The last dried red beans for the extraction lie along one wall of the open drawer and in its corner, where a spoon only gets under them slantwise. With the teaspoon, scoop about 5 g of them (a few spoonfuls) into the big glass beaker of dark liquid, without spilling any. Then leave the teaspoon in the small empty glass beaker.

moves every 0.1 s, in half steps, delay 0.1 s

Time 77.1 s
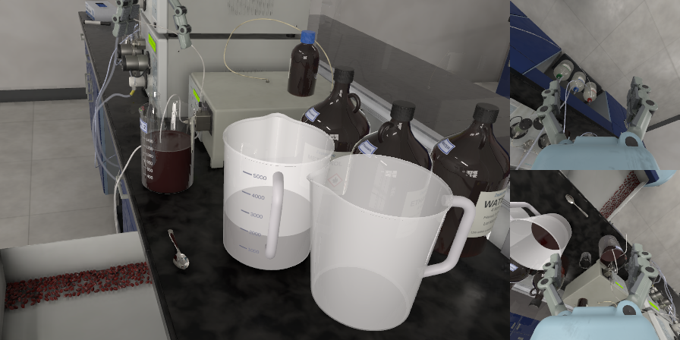C528 R460556466501600500409501541104e440458401 L310593597500600500409500541104e277536524

hold
R500500498500502500500
R504502496500506500500
R511506491502516498500 L500498500
R517512486502528498500
R522520478502538498500
R527526470502548498500
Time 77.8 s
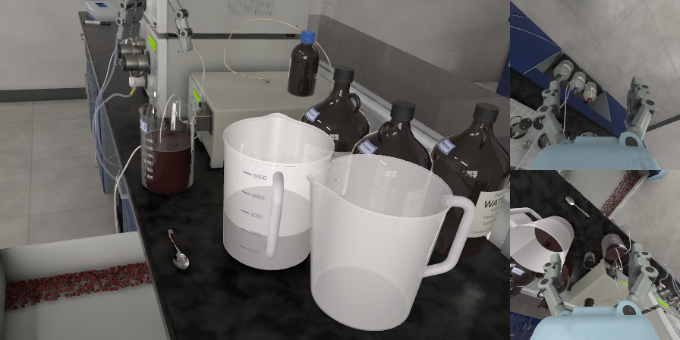C528 R462558464502600501414501550104e440461398 L310593597500600500409500541104e277536524

R529534467504558496500
R532542463504568496500
R530552461504576498500
R524562460502584498500e492586457
R518570461502588498500e486598461
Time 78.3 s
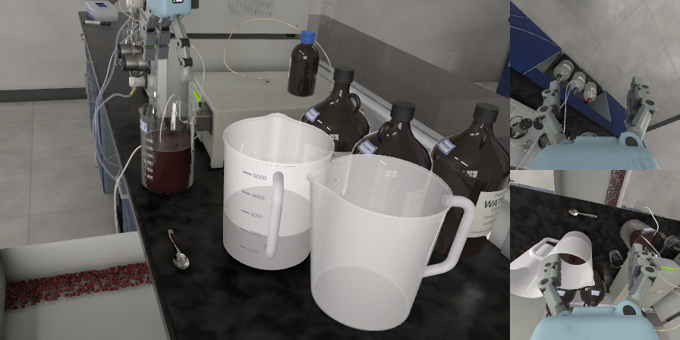C528 R470567456504600503451499587104e441479386 L311593597500600500409500541104e277536524

R511576463502592498500e479606464
R503582464502592500500
R493586469500592500500
R484586476500590500500
R475584486500586500500
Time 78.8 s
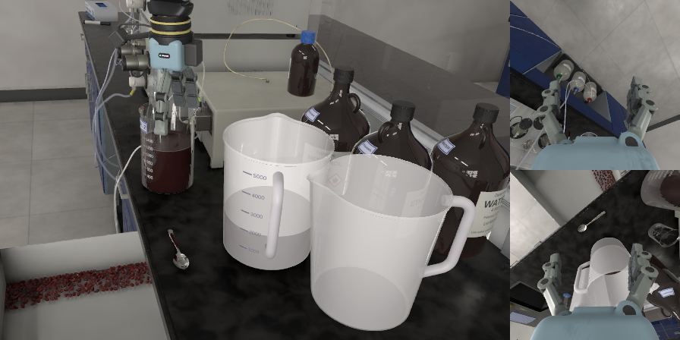C528 R472587447506600501528497596104e435506378 L311593597500600500409500541104e277536524

R469580489498580502500
R464574495498574502500
R466564499498566502500
R466554503496556500500
R470544503496544500500
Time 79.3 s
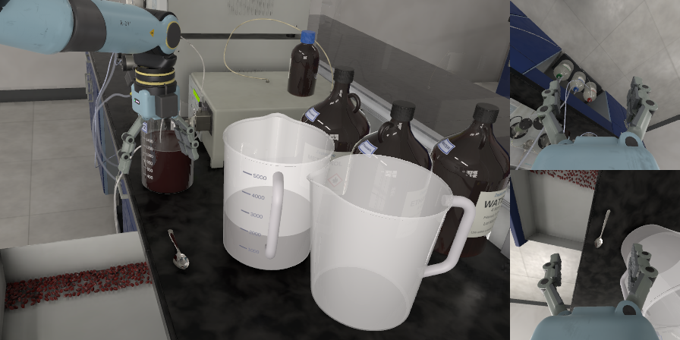C528 R465607445503600497582499557104e425529379 L311593597500600500409500541104e277536524

R474532504498532500500
R484520503498520500500
R492510501500510500500
R496502502500504500500
R498500500
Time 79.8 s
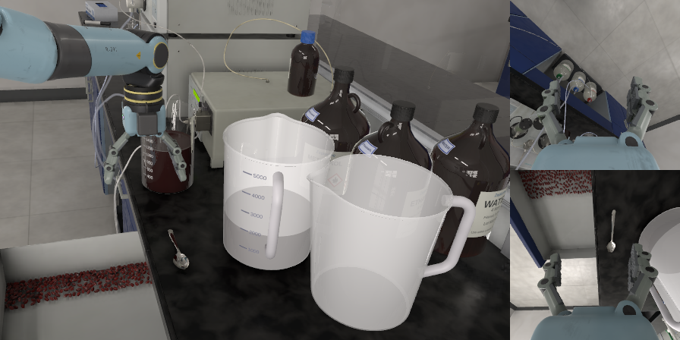C528 R460614446502600494594500533104e419538382 L310593597500600500409500541104e277536524

hold
hold
R510506503500500500460
R522514504500500500460
R528520507500500500460
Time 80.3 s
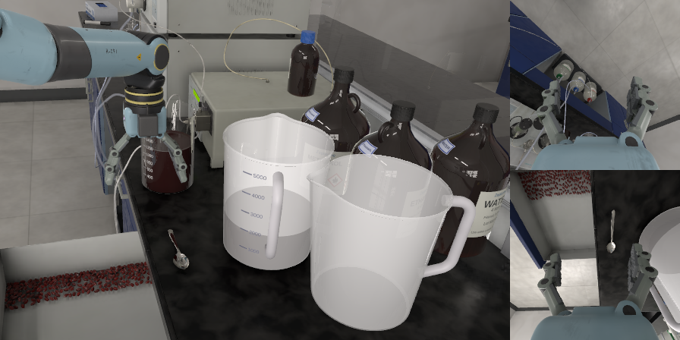C528 R461615446502600494594500533101e419538383 L310593597500600500409500541104e277536524

R528520507500498500460
R527520509500498500460
R527518509500500498460
R527520509500500498465
R528520507
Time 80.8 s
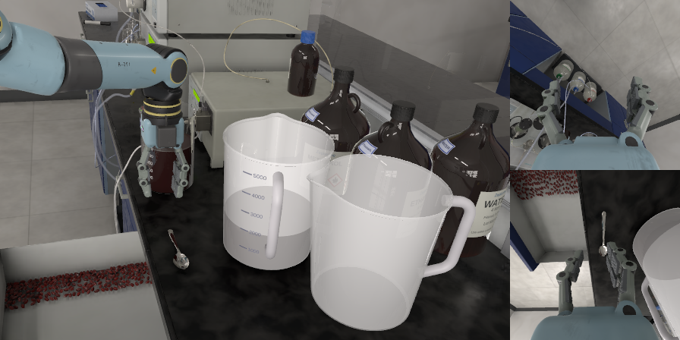C528 R468620448502600494594500533034e418543391 L310593597500600500409500541104e277536524

R526518506
R524514506
R514508503
hold
hold
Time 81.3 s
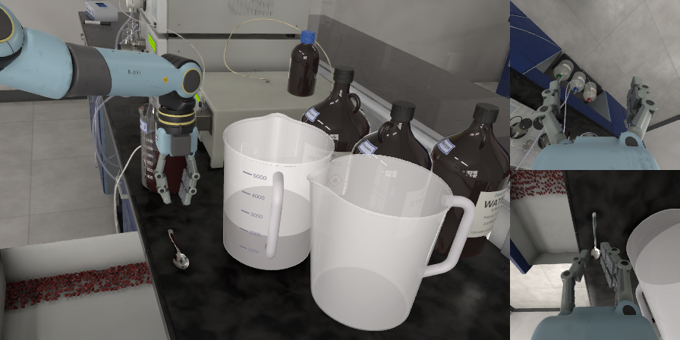C528 R474624449502600494594500534021e418545398 L311593597500600500409500541104e277536524

hold
hold
R500502500
R500510500e500510500 L498510498e500510500
R498524500e500524498 L498526498e500528500
R498542500e500540500 L498544498e500542500
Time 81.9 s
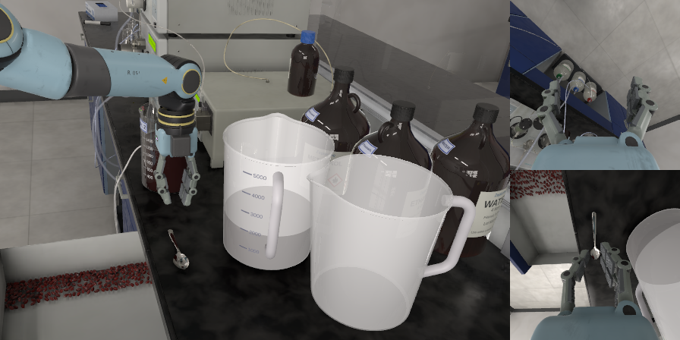C528 R474625449502600494594500534021e418546398 L311593597500600500409500541104e277536524

R500554500e498548504 L500552500e500546500
R500554500e498548504 L500552500e500544500
R500546500e500544500 L500546500e500544500
R500542500e500544498 L500542500e500544500
R500538500e502542496 L500538500e500546500
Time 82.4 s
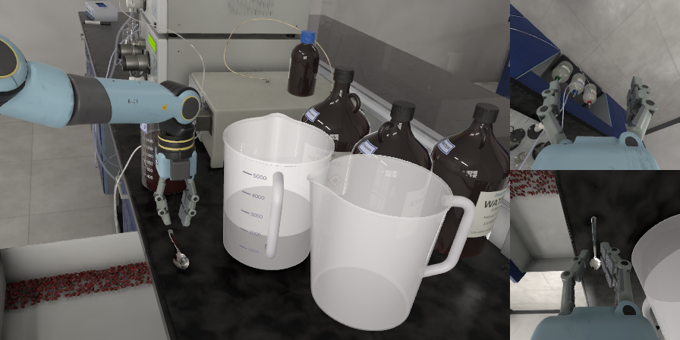C528 R474637449502600494594500533021e417557399 L310606597500600500409500541104e277547524

R498528500e505538490 L500528500e500544500
hold
R500502498
hold
hold
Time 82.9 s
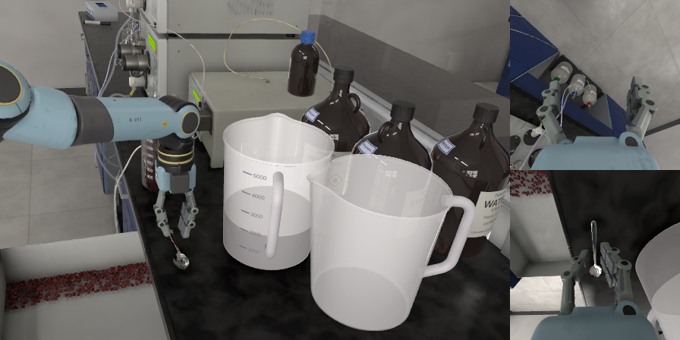C528 R474643449502600494594500534021e418564398 L311611597500600500409500541104e277555524

hold
hold
R498502500
R498508500
R498512502
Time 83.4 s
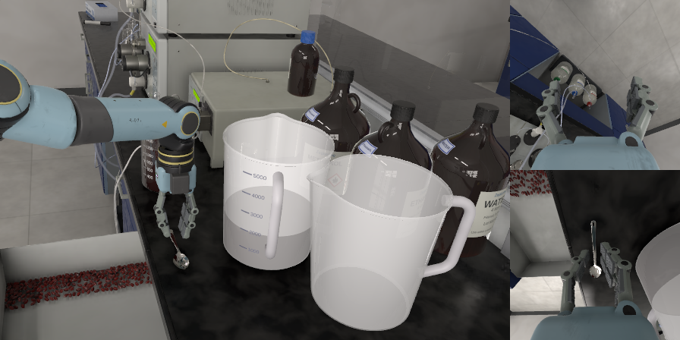C528 R474643449502600494594500534021e418564398 L310612597500600500409500541104e277555524

R498512502
R498510502502500500500
R498510500
R498512500
R500512500
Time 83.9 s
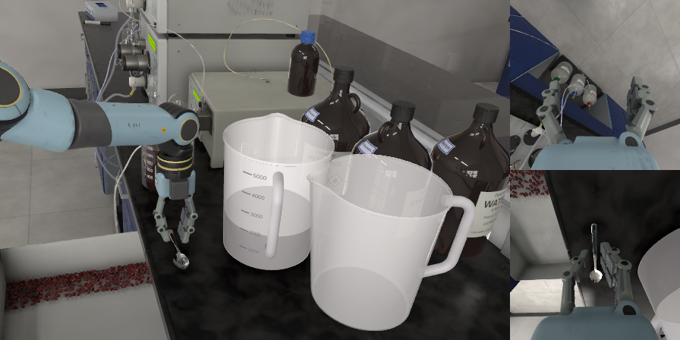C528 R473646449502600495594500533021e417565400 L310612597500600500409500541104e277555524

R500510500
R500508500
R498508500
R500508500
R500508500
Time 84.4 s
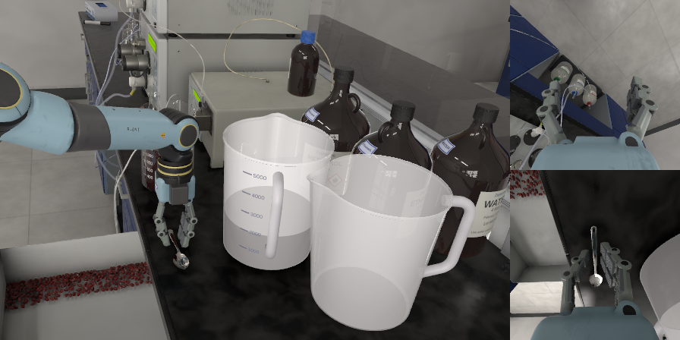C528 R473649450502600495594500533021e416566401 L310612597500600500409500541104e277555524

R500506500
R498508498
R498498500
R498498498
hold
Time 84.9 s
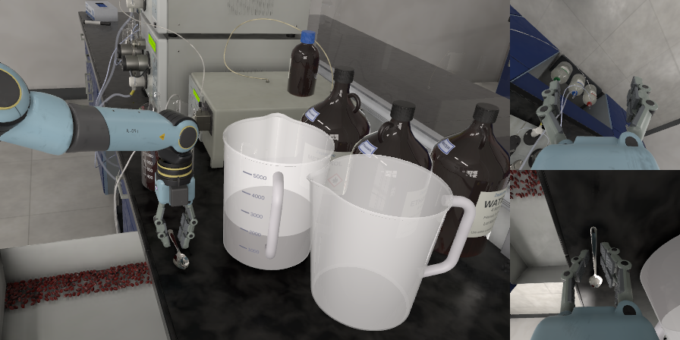C528 R473649450502600495594500533021e416566402 L310612597500600500409500541104e277555524

hold
hold
hold
R498500500
R498502500500502500479
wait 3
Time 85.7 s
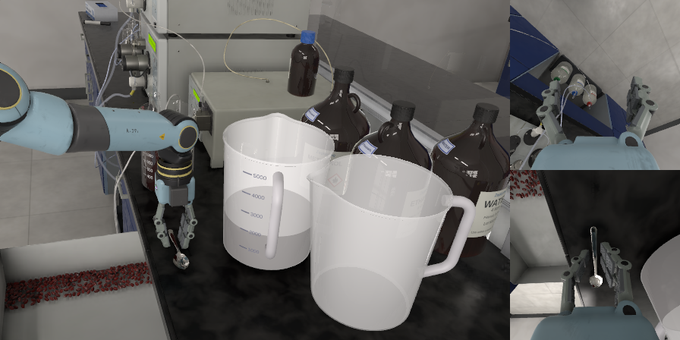C528 R473649449502600495595500533021e416566402 L310612597500600500409500541104e277555524

hold
hold
hold
hold
hold
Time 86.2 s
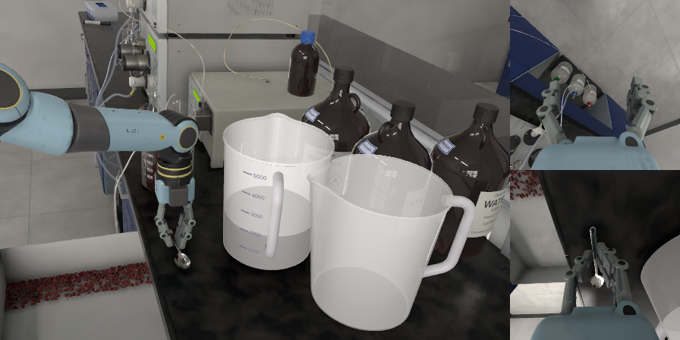C528 R473650449502600495595500533007e416566402 L310612597500600500409500541104e277555524

hold
R500476500
R498454500498498500500
R490446497494486499500
R481458492492474501500
R473472491488466501500
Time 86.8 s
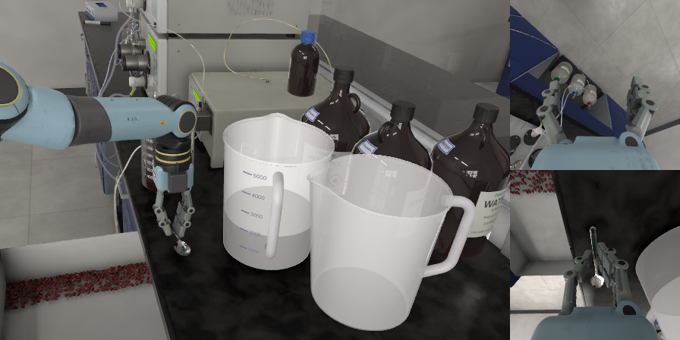C528 R472642449503600493592500538007e417564398 L311612597500600500409500541104e277555524

R473484491486464501500
R471494489486464501500
R471496489486464501500
R471500487486462501500
R471502487486462501500
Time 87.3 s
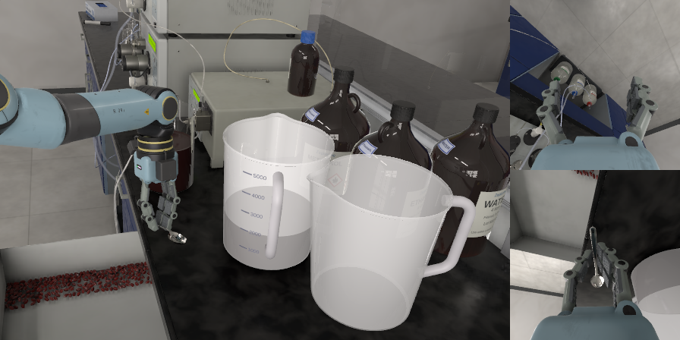C528 R466639447506598483578506562007e415565394 L310612597500600500409500541104e277555524

R473504486486462503500
R473504486484464501500
R473504486486464501500
R473506486486464501500
R475506486486462501500
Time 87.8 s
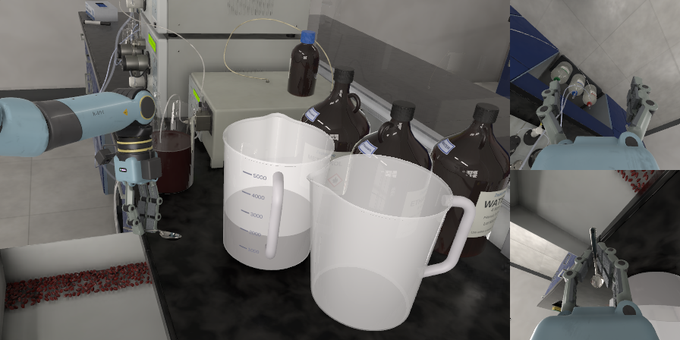C528 R458640443513595473552516584007e410569392 L310612597500600500409500541104e277555524

R475506486484462501500
R477506484484464501500
R477508484486464501500
R479508484486464501500
R479508484484462501500
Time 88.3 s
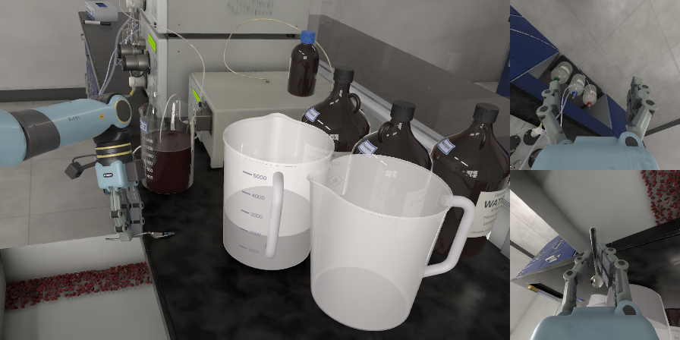C528 R452642440523592467522528593007e404573390 L310612597500600500409500541104e277555524

R481506486484464501500
R479508486484464501500
R481506486486464501500
R481508484484464501500
R485506487484464501500
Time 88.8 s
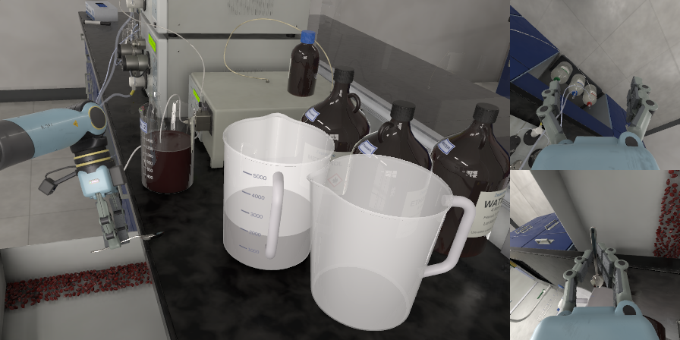C528 R448644436533587463492541591007e396576387 L310612597500600500409500541104e277555524

R483508486484464501500
R485506489486462501500
R487506489486466501500
R493504493490478499500
R496502498
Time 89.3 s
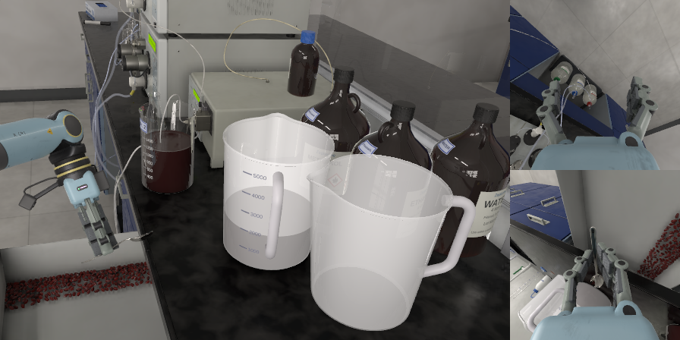C528 R444646433544582464466553578007e388578383 L310612597500600500409500541104e277555524

hold
hold
R496502496494486501500
R493504493488472501500
R489506491484464501500
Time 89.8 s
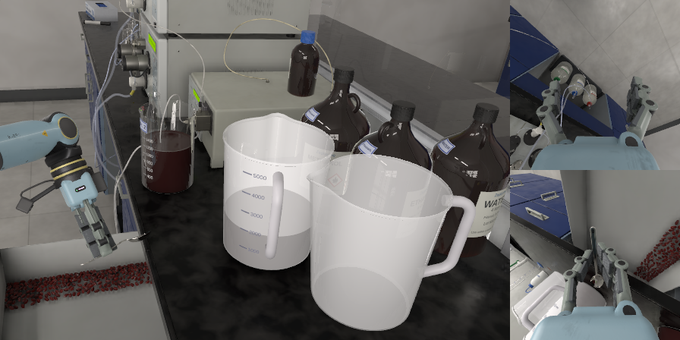C528 R444646433547581464460555573007e386579383 L310612597500600500409500541104e277555524

R489506493484464499500
R491506493484464499500
R490508495484464501500
R492508495482464500500
R494508497482464500500
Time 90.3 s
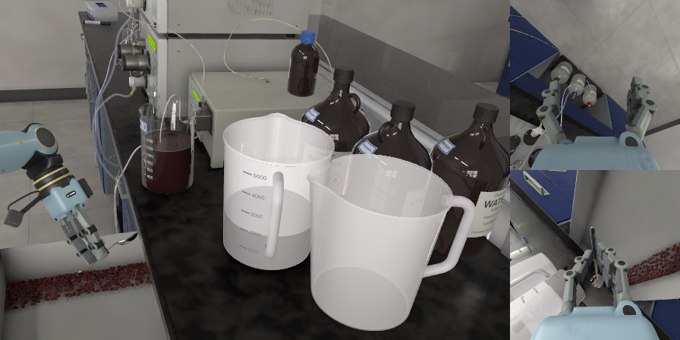C528 R441648431557576469440564548007e379580379 L310612597500600500409500541104e277555524

R494508497484464499500
R496508500484464499500
R496510500484464499500
R498510502484464501500
R498510504484464501500
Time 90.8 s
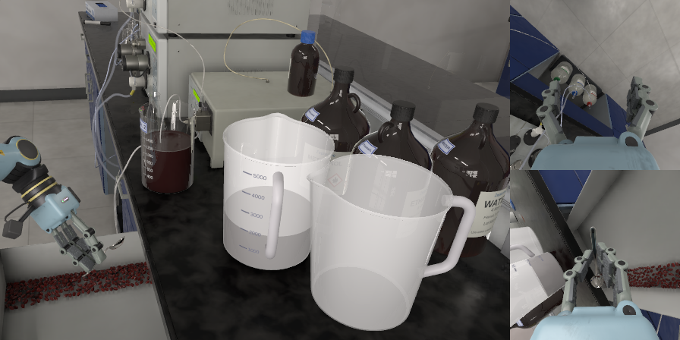C528 R440651431566572478430570517007e373580376 L310612597500600500409500541104e277555524

R499510506482464498500
R499514506482464498500
R501514508484464499500
R503514508484464499500
R505516511484464499500
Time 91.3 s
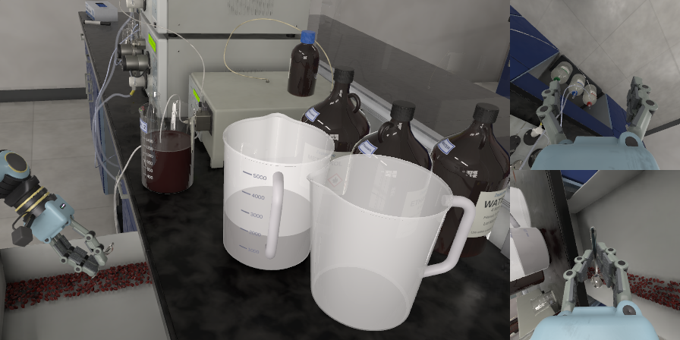C528 R440654433572568489431570484007e369579374 L310612597500600500409500541104e277555524

R505520512482464498500
R507524513482464496500
R513528515484464497500
R519534516484464499500
R531548517486470499500
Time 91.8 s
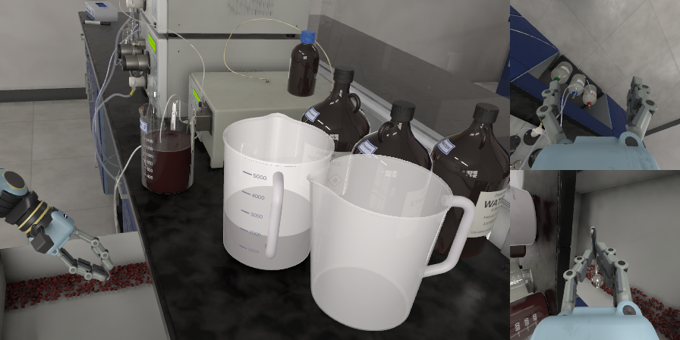C528 R443660436575566501442567453007e369580375 L310612597500600500409500541104e277555524

R541560518490478499500
R543558514496488500500
R535544509
R520524504
R506508501
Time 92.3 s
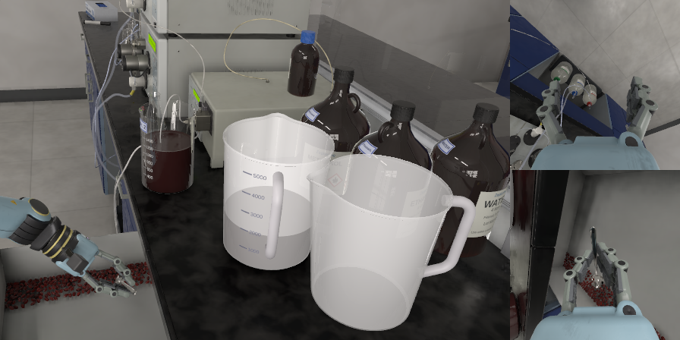C528 R452673440575565508450564442007e374583384 L311612597500600500409500541104e277555524

R500500498
hold
hold
R515516507
R531530515
R542538522498502500500
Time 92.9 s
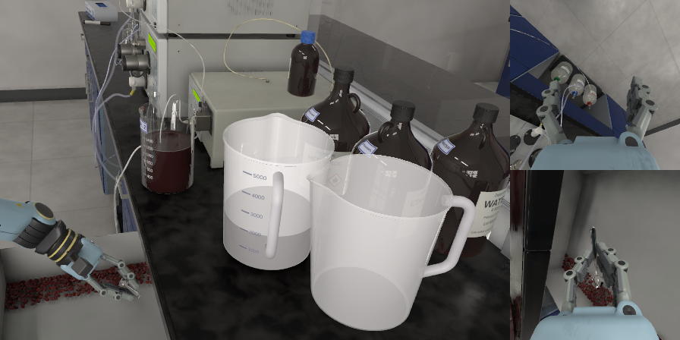C528 R453674440575566508450564442007e375583387 L310611597500600500409500541104e277555524

R544536522
R542528522
R534518519
R518512524
R499510528
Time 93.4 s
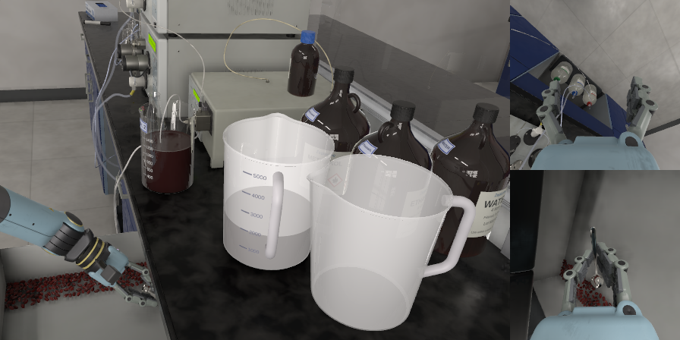C528 R465683446575565506449564442007e383585404 L310612597500600500409500541104e277555524

R485506535
R478502540
R472500544
R472498548
R470500545
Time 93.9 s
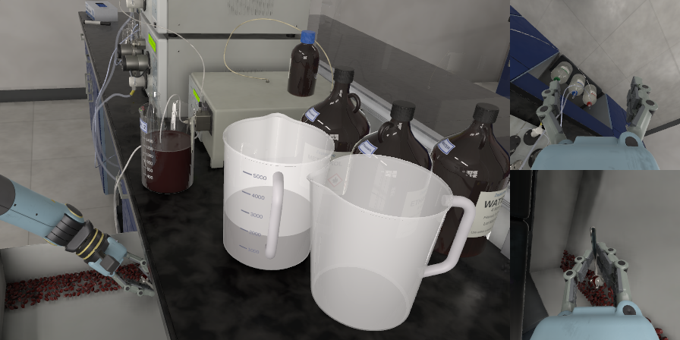C528 R460684455575566506449564442007e382586413 L310612597500600500409500541104e277555524

R470500543
R469500533
R468500521
R463500505
R461500492
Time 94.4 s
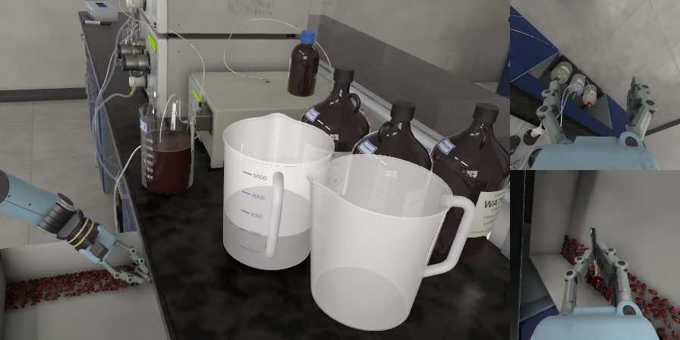C528 R453684464575566506449564442007e378587418 L310612597500600500409500541104e277555524

R467500485500502504500
R475502486499506512500
R485506491500510518500
R489508491500512524500
R493506493500512526500
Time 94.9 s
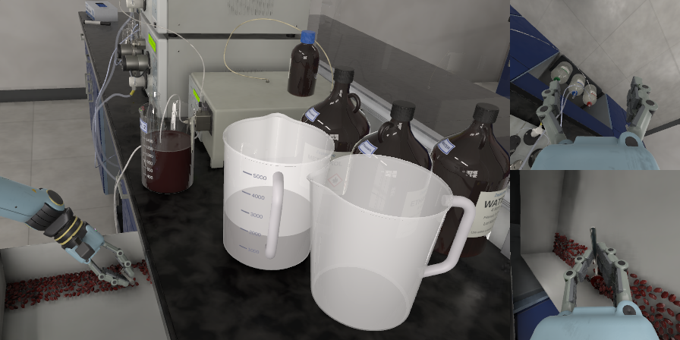C528 R446685461569572503441559445007e374588412 L310612597500600500409500541104e277555524

R495506493500512526500
R495506493502512526500
R494506495503512528500
R495506493505510531500
R497506494505508531500
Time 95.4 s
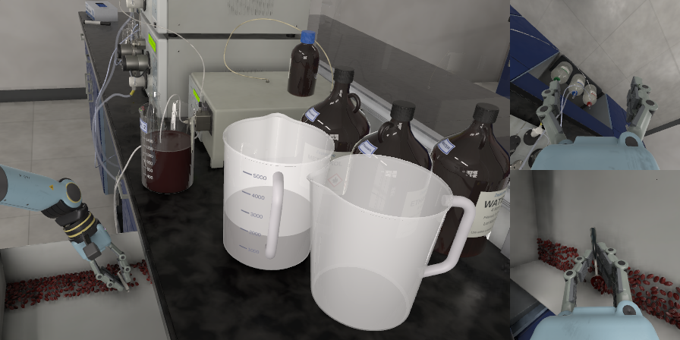C528 R444687460550586497423543452007e378587411 L310612597500600500409500541104e277555524

R497506492507508529500
R495504491507508529500
R495502491509506529500
R493500491513504531500
R491494485515502530500
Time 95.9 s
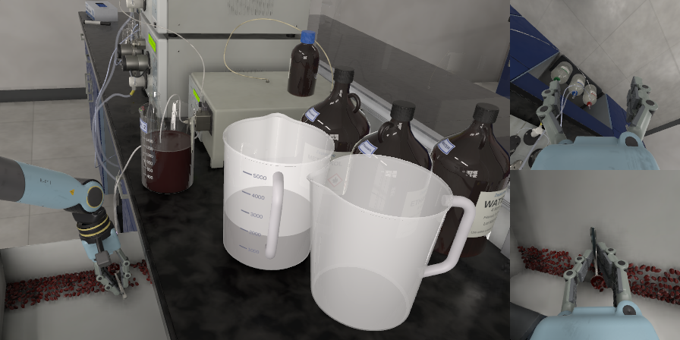C528 R443688458527596501412525460007e386584409 L310612597500600500409500541104e277555524

R488488481518502528500
R488486479518500522500
R490486483516498518500
R495490489
R498496496504500504500
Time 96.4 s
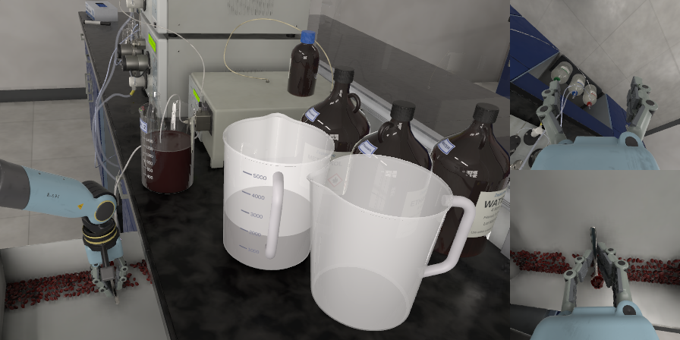C528 R440685454507599515408513462007e392581399 L310612597500600500409500541104e277555524

hold
hold
hold
hold
R498498500
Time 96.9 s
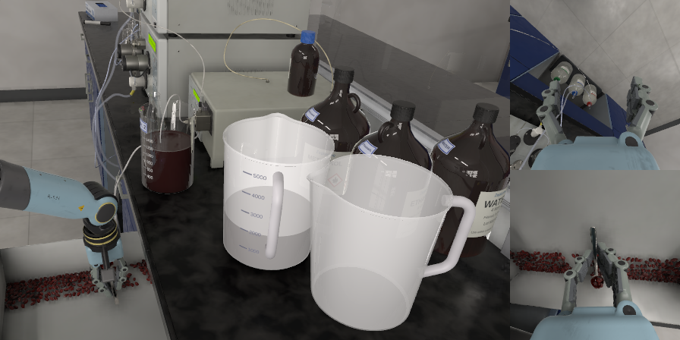C528 R440685454506599516408512462007e392581398 L310612597500600500409500541104e277555524

hold
hold
R500482496
R503460490
R503432486500498498500
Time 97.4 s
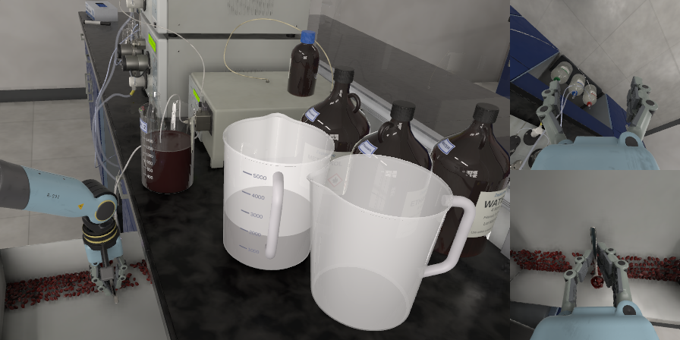C528 R440683453507599515408512462007e392581397 L310612597500600500409500541104e277555524

R501412484
R505396488498496498500
R510390497498494500500
R519388508498492498500
R527390514498492498500
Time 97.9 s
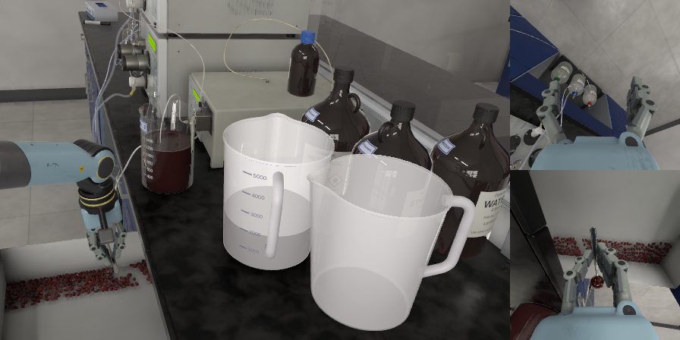C528 R442659451508599515410514459007e398572380 L310612597500600500409500541104e277555524

R536394521498492498500
R542396526496492498500
R545398530496492498500
R547400530496492498500
R549402533498492498500
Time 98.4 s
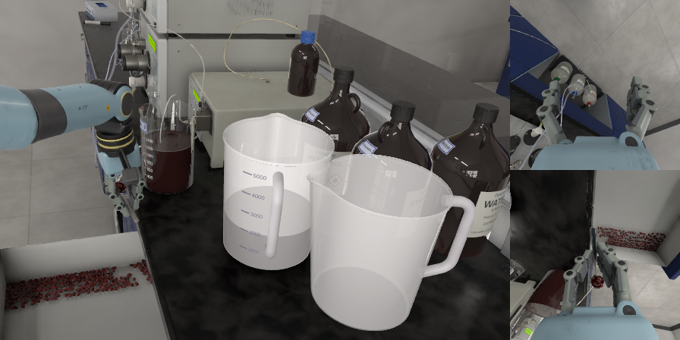C528 R451633457510599513413515453007e414559377 L310612597500600500409500541104e277555524

R551402535498492498500
R553404537498492498500
R553406539498494498500
R552412547498494500500
R553418555500494500500
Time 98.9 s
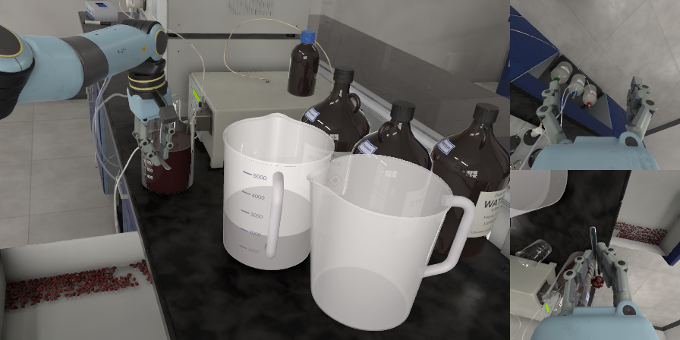C528 R463611465511599512416515448007e426549384 L310612597500600500409500541104e277555524

R552436571500494500500
R548456585500496500500
R534478585497494492500
R522492572494492479500
R508498545493492469500
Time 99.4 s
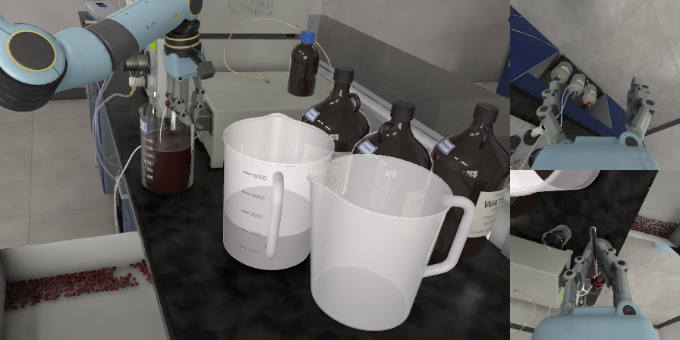C528 R475597484511599511419515443007e426556410 L311612597500600500409500541104e277555524

R502494520491494463500
R499492506492494461500
R498492502489494463500
R495490506487492465500
R495490508485492465500
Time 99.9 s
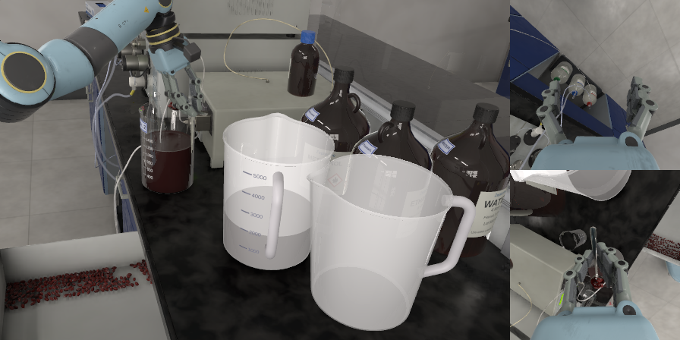C528 R476595489540591504431533436007e419564418 L310612597500600500409500541104e277555524

R495488510485490465500
R493488509485490466500
R493488511483488466500
R491490511483488466500
R491488513483488466500
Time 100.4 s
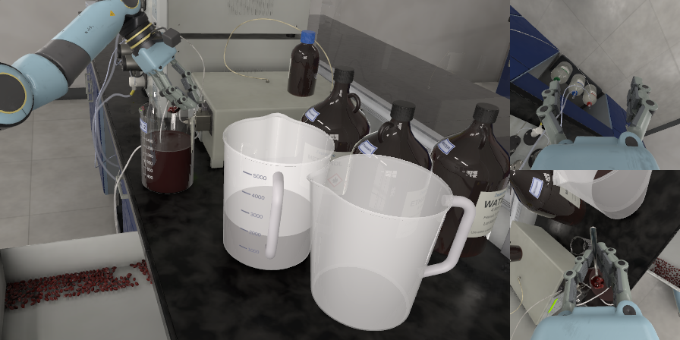C528 R475592491565576497448542425007e407573423 L310612597500600500409500541104e277555524

R491488513483488468500
R489488515481486470500
R489490515481484470500
R489490515482486472500
R489492515484488474500
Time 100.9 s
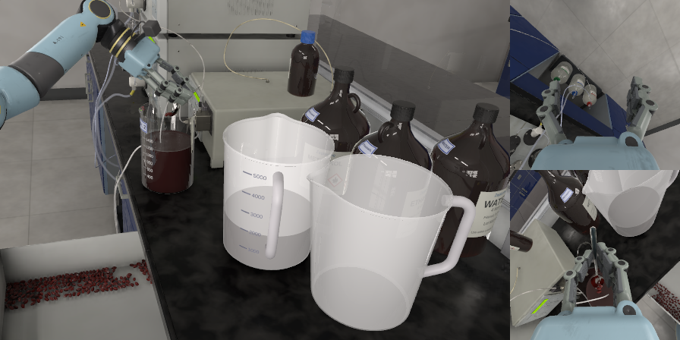C528 R472589495583555496469540414007e394580427 L310612597500600500409500541104e277555524

R491494511486490481500
R493496509489492487500
R495496506495496493500
R498498502498498496500
hold
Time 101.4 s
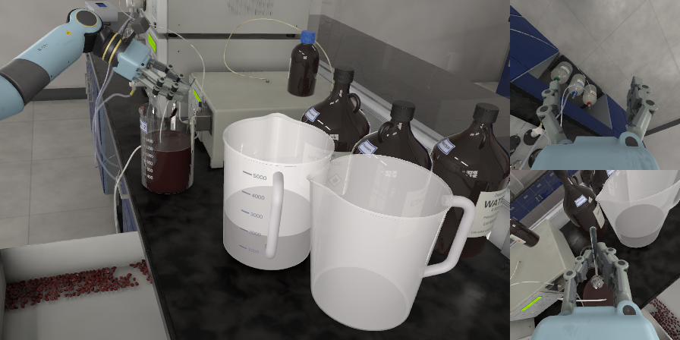C528 R470588498590544496479534408007e386583429 L310612597500600500409500541104e277555524

hold
hold
hold
hold
hold
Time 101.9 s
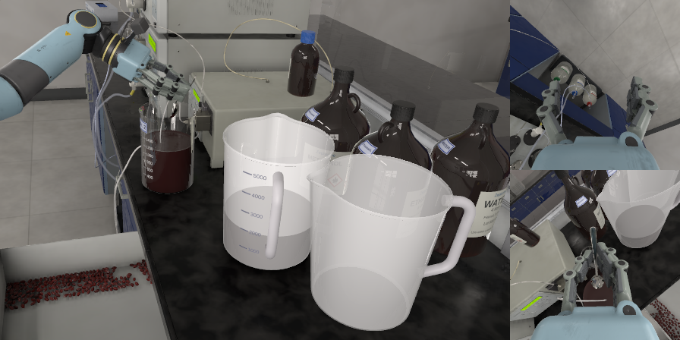C528 R470588498590543497480535408007e386583429 L310612597500600500409500541104e277555524

hold
hold
hold
R500476498
R497454494
